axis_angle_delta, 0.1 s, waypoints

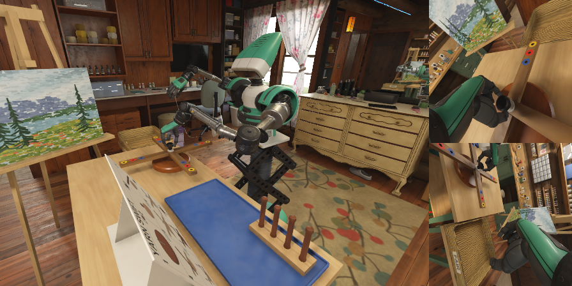R 439 -391 279, 37 -34 -87, 69 72 1, 53, tips 15 13 124, 21 80 126, 4 81 125, -12 81 122, -27 83 109. L 559 25 117, 1 1 -100, -90 44 0, 20, tips 13 -23 124, 16 -71 125, 7 -45 69, -10 -41 62, -22 -41 56. Base. Camera 707 1015 536, -34 -86 -39, -93 37 1

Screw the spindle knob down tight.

right position: 0.0 0.0 0.0; rotation: -0.08 0.03 1.00 0.5; gripper: 5.3; thumb: 0.0 0.0 -0.1; index: 0.0 -0.1 -0.1; middle: 0.0 0.0 0.0; ring: 0.0 0.0 0.0; little: 0.0 -0.1 0.0
left position: -0.1 0.0 0.1; rotation: -0.94 0.35 0.01 0.5; gripper: 0.3; thumb: -0.8 -1.4 -0.2; index: 0.8 1.4 -0.3; middle: 0.0 0.0 -0.1; ring: 0.0 0.0 0.0; little: 0.0 0.0 -0.1
base: 0.0 0.0 0.0
